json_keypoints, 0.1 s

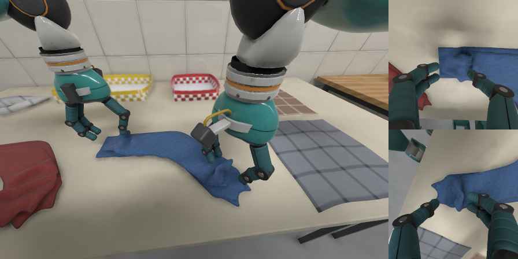R 342 -66 836, 0 0 -100, 75 66 0, 51, tips 0 -35 146, 12 34 147, -12 33 146. L 444 218 835, 1 0 -100, 11 -99 0, 51, tips 0 35 145, 12 -33 147, -12 -34 146. Base. Head 0 40. Camera 193 0 1049, 77 0 -64, 0 -100 0
{"right": {"points": [342.4, -65.9, 956.2, 315.6, -89.9, 836.4, 368.7, -42.8, 836.1], "thumb": [0.0, -34.7, 145.6], "index": [11.5, 33.7, 146.7], "middle": [-11.5, 33.2, 146.4]}, "left": {"points": [443.5, 217.9, 954.7, 448.2, 182.4, 834.7, 440.2, 253.3, 834.6], "thumb": [0.0, 34.9, 145.5], "index": [11.5, -33.4, 146.6], "middle": [-11.5, -33.6, 146.3]}, "base": [0.0, 0.0, 0.000], "head": [-0.002, 0.697]}

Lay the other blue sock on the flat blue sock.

{"right": {"points": [344.0, -72.4, 977.3, 317.0, -96.8, 857.5, 370.3, -49.0, 857.1], "thumb": [0.0, -35.2, 145.6], "index": [11.5, 34.2, 146.7], "middle": [-11.5, 33.6, 146.4]}, "left": {"points": [444.0, 214.7, 975.4, 448.4, 179.0, 855.4, 440.3, 250.5, 855.4], "thumb": [0.0, 35.3, 145.5], "index": [11.5, -34.2, 146.6], "middle": [-11.5, -34.2, 146.3]}, "base": [0.0, 0.1, 0.000], "head": [-0.003, 0.697]}
